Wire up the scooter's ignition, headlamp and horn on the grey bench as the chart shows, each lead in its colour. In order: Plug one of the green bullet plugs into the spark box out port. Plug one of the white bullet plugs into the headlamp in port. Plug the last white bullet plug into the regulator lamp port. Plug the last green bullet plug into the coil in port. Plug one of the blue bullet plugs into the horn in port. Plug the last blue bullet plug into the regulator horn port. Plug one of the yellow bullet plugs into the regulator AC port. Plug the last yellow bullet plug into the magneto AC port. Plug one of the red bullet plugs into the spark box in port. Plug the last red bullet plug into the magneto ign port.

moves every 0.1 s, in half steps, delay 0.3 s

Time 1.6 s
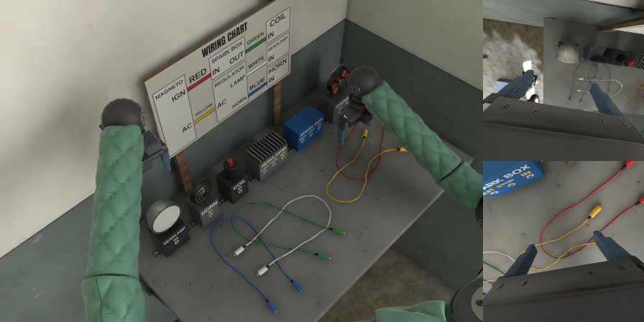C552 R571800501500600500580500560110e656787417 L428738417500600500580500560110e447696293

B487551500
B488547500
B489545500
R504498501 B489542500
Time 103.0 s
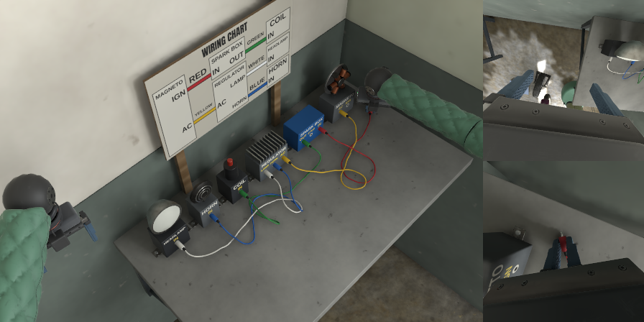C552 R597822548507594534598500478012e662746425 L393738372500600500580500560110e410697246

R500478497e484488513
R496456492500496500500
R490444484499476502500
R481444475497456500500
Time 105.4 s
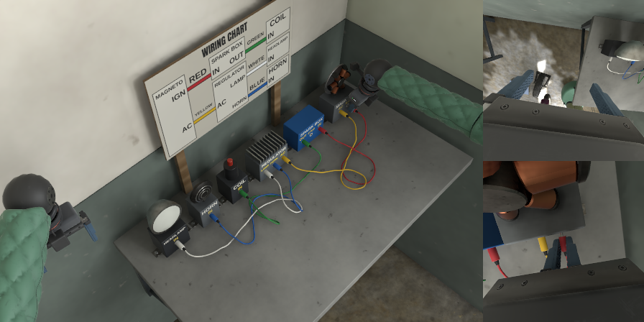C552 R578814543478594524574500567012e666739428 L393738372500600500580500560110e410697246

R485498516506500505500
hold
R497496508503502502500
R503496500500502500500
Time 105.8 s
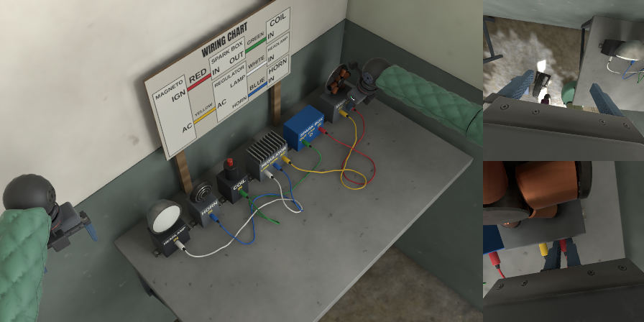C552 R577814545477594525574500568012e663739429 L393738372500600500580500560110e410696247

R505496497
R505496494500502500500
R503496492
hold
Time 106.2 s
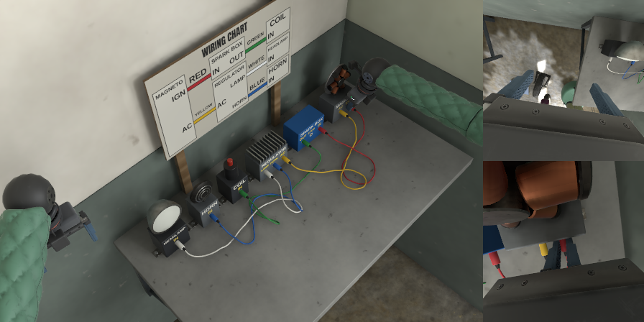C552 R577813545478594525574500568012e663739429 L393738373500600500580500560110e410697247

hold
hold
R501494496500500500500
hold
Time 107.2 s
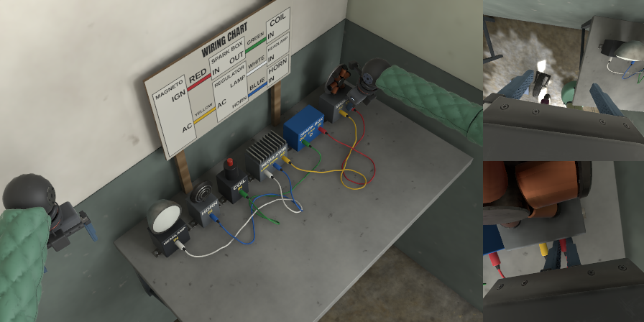C552 R577814545478594525574500567012e664740429 L393738372500600500580500560110e410696246

R501498498
R506486492
R512470484498498499505
R521450470
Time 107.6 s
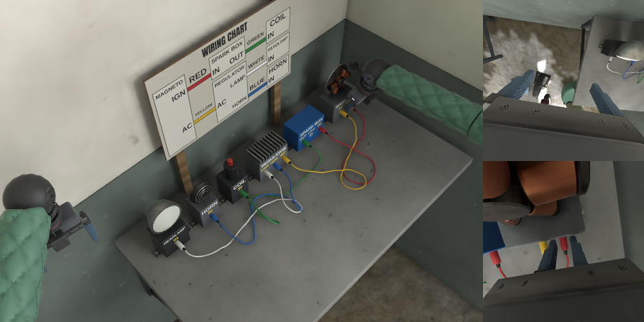C552 R578813544478594525574499567026e665740429 L393738372500600500580500560110e410696246

R520434455500500500513
R514430434
R506432415499500502512
R498440412
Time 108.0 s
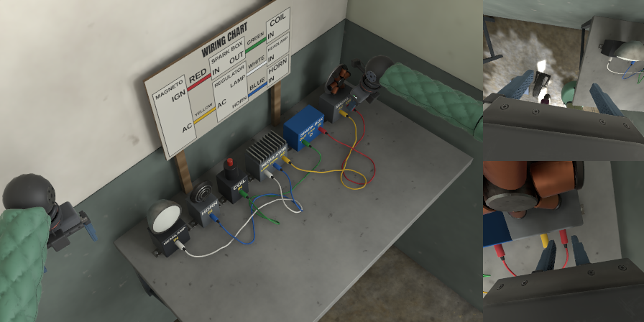C552 R580808542478594525574499568031e670738428 L393738373500600500580500560110e410696246

R496450421500500500504
R495462438
R497474455
R500482474
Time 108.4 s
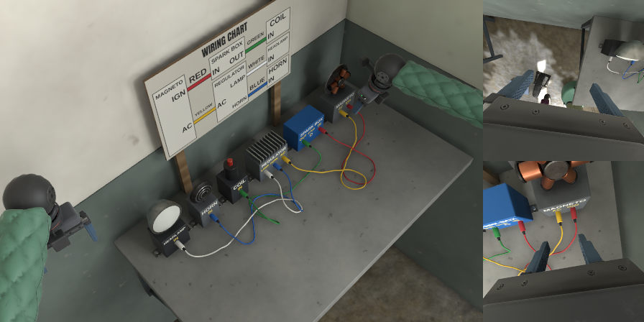C552 R581794526478594525574500567056e686736424 L393738372500600500580500560110e410696246

hold
hold
hold
hold
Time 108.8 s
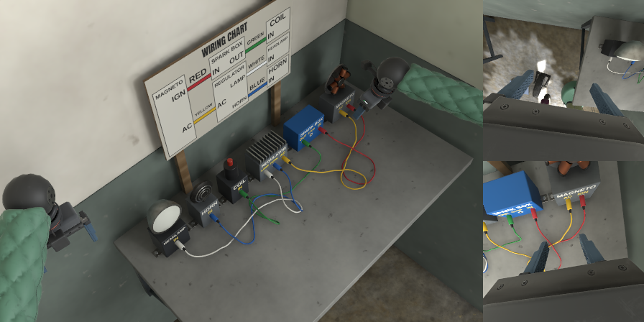C552 R580788516478594525574499567060e692734422 L393738372500600500580500560110e410697247

hold
hold
hold
hold
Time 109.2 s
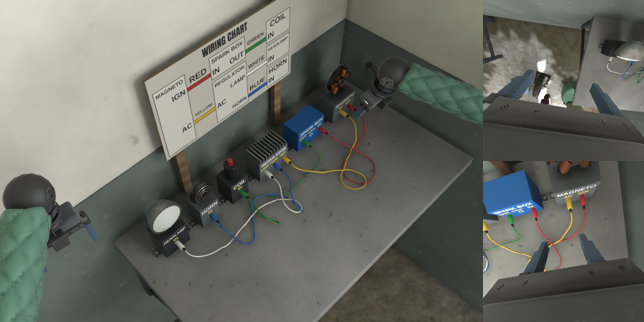C552 R580788516478594525574500567060e692734422 L393738372500600500580500560110e410697247

hold
hold
hold
hold
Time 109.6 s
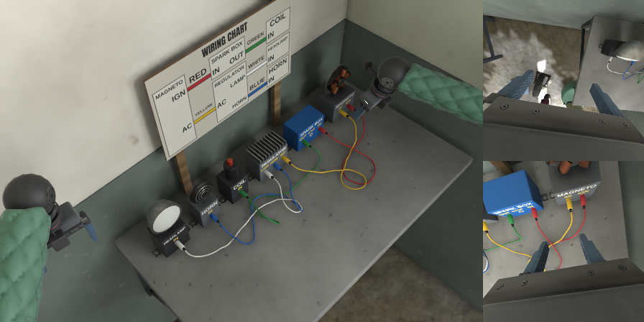C552 R580788516478594525574500567060e692734422 L393738372500600500580500560110e410697247

hold
hold
hold
hold
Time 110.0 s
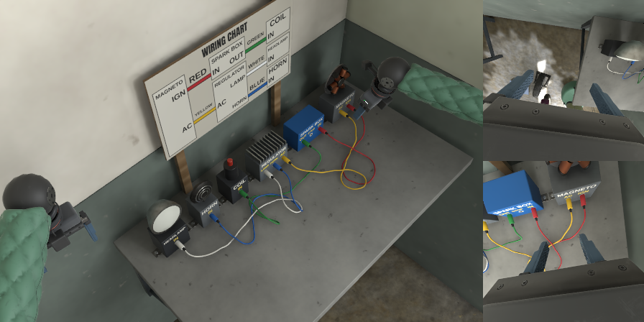C552 R580788516478594525574500567060e692734422 L393738372500600500580500560110e410697247

done
